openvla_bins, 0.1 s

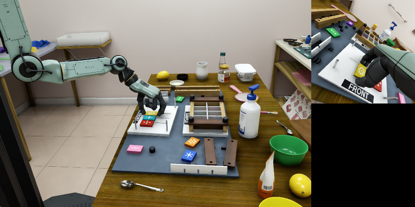R -17 35 1172, 9 90 43, 97 1 -23, 55, tips 19 17 149, 30 91 150, 8 91 150, -13 50 71. Base. Camera 577, -7 -90 -43

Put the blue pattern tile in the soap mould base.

128 126 127 128 128 128 136 128 128 128 128 128 128 128 128 128 128 128 130 128 128 128
